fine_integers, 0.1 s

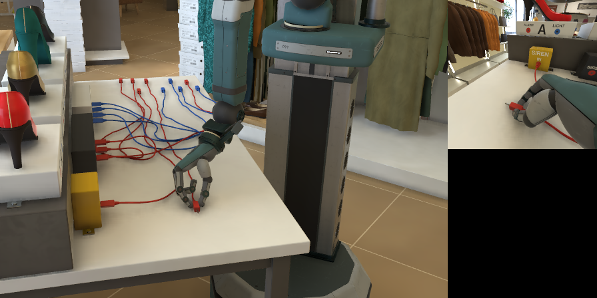R 603 -87 13, 49 38 -79, 61 -79 0, 1, tips 16 35 122, 16 59 124, 6 44 71. Base. Camera 1583 372 628, -85 -34 -41, -38 93 2
60332,-8687,1272,-26331,-8959,-9086,128,1592,3526,12245,1601,5934,12351,635,4376,7137,0,0,0

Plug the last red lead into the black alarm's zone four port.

60320,-8721,1276,-26330,-8965,-9096,0,1596,4061,12099,1660,5389,12206,635,4377,6833,-4,0,-2
